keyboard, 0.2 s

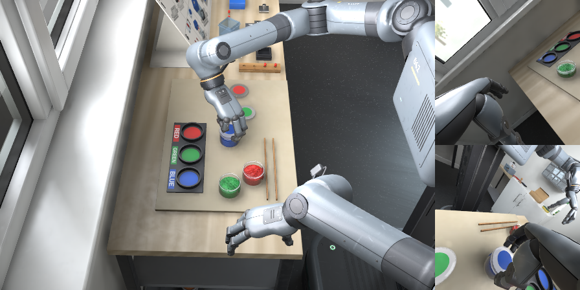R 34 996 914, 0 100 -2, 57 -2 -82, 52, tips 16 8 124, 26 77 125, 6 76 125, -13 42 57. L 88 907 518, -1 100 0, 100 1 -8, 96, tips 17 13 122, 29 -106 123, 6 -107 125, -18 -107 121. Camera 1818, 0 76 65, 100 0 0

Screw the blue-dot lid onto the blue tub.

R> a1 f2 e17 x15
